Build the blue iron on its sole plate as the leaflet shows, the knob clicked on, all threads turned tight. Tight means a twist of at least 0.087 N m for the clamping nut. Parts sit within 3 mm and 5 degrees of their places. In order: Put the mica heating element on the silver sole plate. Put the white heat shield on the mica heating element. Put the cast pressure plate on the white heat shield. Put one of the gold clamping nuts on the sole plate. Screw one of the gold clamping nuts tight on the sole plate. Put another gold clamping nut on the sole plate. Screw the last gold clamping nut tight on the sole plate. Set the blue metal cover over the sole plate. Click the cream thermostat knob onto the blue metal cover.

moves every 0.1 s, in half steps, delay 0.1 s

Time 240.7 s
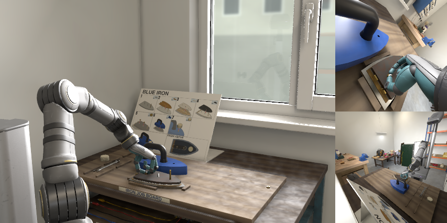C511 R481615552500600500596500474002t512527590i516546592m506538552e429538489

hold
R500500500498512499500
R500500500500524500500
R500500500500534500500t506517490i504484488
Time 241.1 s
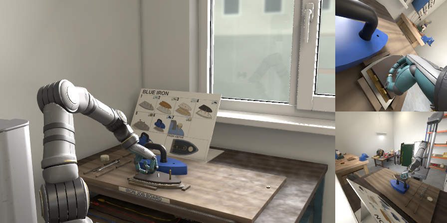C511 R481615552500600500596500471002t512527590i516546592m506538552e428539490

R500500500500536500500
R502502501500526500500
R501502503
hold
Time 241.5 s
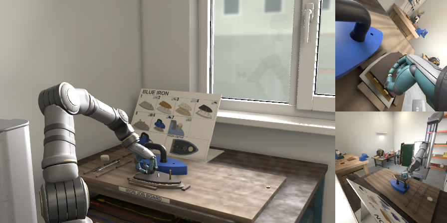C511 R481615552500600500589500455001t512527590i516545592m506538552e428541493

hold
hold
R502500501
hold
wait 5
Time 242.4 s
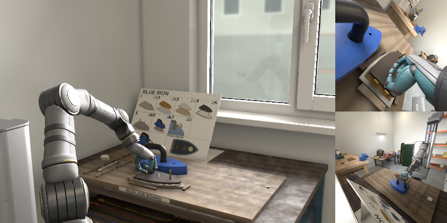C511 R481615552500600500589500454001t513527590i516545592m506538552e428541493

Rt507517490
Rt507517491i504485489
Rt503508496i501492495
Rt499500500i500499500
Rt500499500i500501500
Rt500498500i500502500
Rt500497500i500503500
Rt500496500i500504500
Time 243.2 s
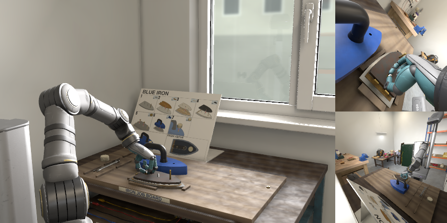C511 R481615552500600500589500454003t513526590i516547592m506538552e428541493

Ri499507500m500499504
Rt501499500m500498506
Rt502501500m500498506
Rm500500505
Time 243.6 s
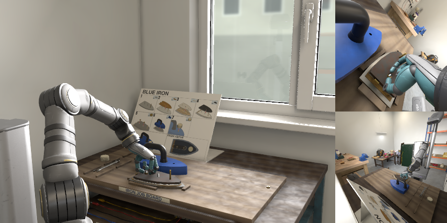C511 R481615552500600500589500454009t513523590i515553592m506536557e428541493

Rm500501504
hold
hold
hold
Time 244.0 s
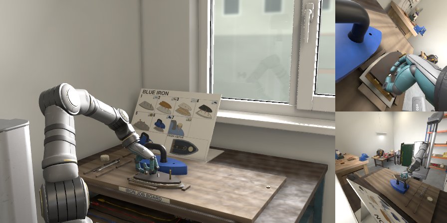C511 R481615552500600500589500454009t514524590i515554592m506536562e428541493

hold
hold
Rt500503500i500496500
Rt500505500i500495500
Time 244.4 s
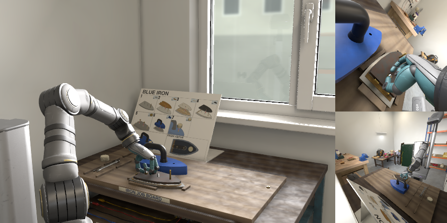C511 R481615552500600500589500454008t514524590i515554592m506537562e428541493

R502500501i501495500
Rt500499500i501494499
Rt500497500i501494500
Ri500495500
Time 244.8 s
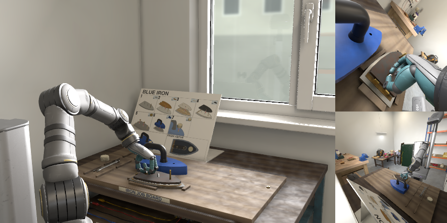C511 R481615552500600500589500454003t514527590i516547592m506537562e428541493

Rt500499500i500499500
Rt501507497i501494496m500500499
Rt502514494i503489492m500500497
Rt502517491i503486488
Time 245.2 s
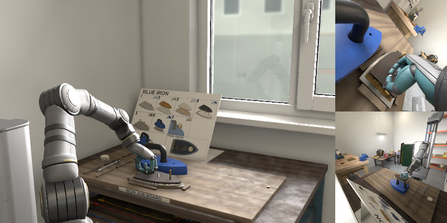C511 R481615552500600500589500454002t514527590i516545592m506537561e428541493

Rm500500497
Rt502518491i504483488m500500497
hold
Rm500500497
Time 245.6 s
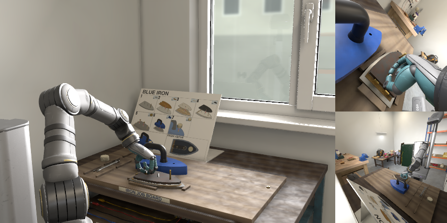C511 R481615552500600500589500454001t514527590i516545592m506537557e428541493

hold
hold
R500502500499504502500i504483487m500500498
R500502500499516502500
R500502500500528500500
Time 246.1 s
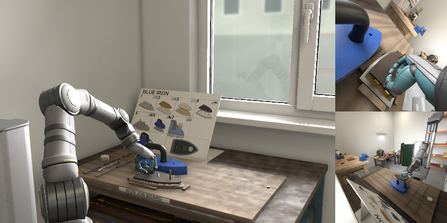C511 R481615552500600500588500453001t514527590i516545593m506537554e428541494

R500502500500540500500m500501499
R500502500500542500500
hold
hold
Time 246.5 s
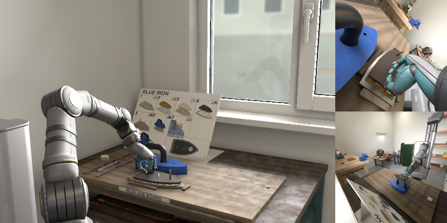C511 R481615552500600500578500438001t513528590i516546593m506538553e429545498

R498502499500508500500
hold
hold
hold
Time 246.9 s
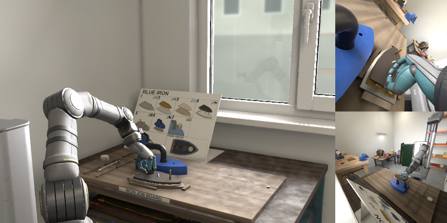C511 R481615552500600500575500434002t512528590i516546593m506538553e429545498

hold
hold
hold
R500500500
hold
hold
Rt505517490i504483486
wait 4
Rt504513494i503487491
Rt501504499i500496498
Rt500499500i500501500
Rt500498500
Rt500497500i500502500
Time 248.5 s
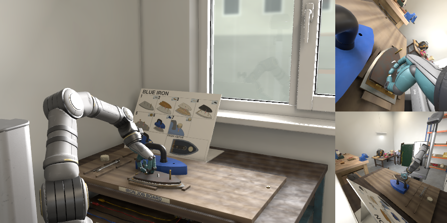C511 R481615552500600500575500434003t512527590i515547593m506538553e429545499

Rt500497500i500503500
R503498499t500495500i499509499m500499502
Rt501497500i499509499m500500505
Rt502500500i499505499m500499506
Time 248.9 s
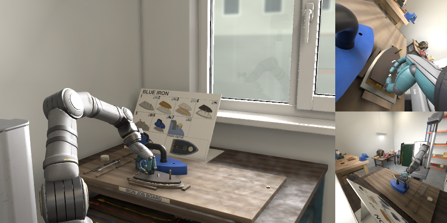C511 R481615552500600500575500434011t512522590i515554592m506537555e429545498

Rt502502500i500501500m499499506
Ri500499500m499500505
hold
hold
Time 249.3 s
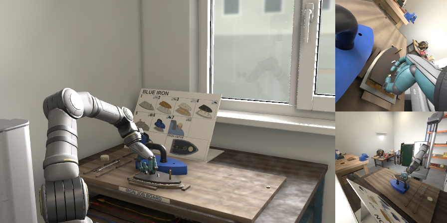C511 R481615552500600500575500434009t514524590i515555592m505537562e429545498

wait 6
R500502500t500504500i500495500
R498504499
Ri501495500
Rt500497500i501494500
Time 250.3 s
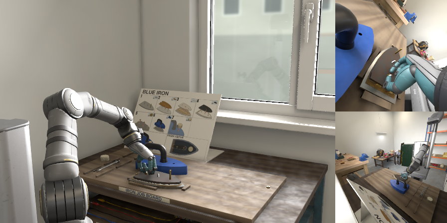C511 R480615552500600500575500434004t514527590i515551592m505537562e428545499

hold
Ri500495500
Rt500499500i500499500
R500502500499502502500t501505498i501496497
R500502500499510502500t501511495i502491493m500500497
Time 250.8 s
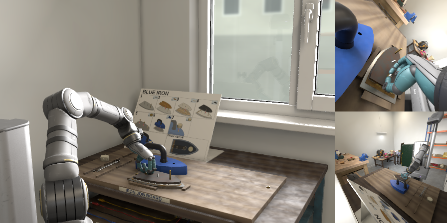C511 R480615552500600500575500434005t514524590i516547592m505537562e429545498

R500500500500520500500t502516492i503485489
R499500502500528500500t502515492
R499500502500532500500t502516492i503483488m500500497
R500500500500532500500
